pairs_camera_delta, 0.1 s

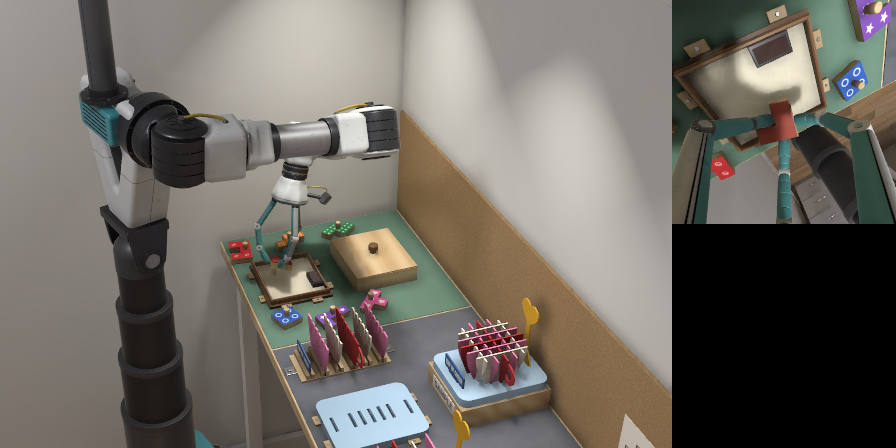R -138 87 2339, -21 95 22, -51 9 -86, 27, tips 0 -20 199, 18 10 199, -17 10 199. Base. Camera 1375, 0 -85 -53

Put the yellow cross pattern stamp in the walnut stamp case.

position x=+3 y=-3 z=+4 rotation rx=+1.7 ry=-20.5 rz=-13.9 grip=-15 thumb thumb_x=+0 thumb_y=+10 thumb_z=-3 index index_x=-12 index_y=-7 index_z=-4 middle middle_x=+13 middle_y=-8 middle_z=-4 | base forward=+0 left=+0 turn_left=+0.0
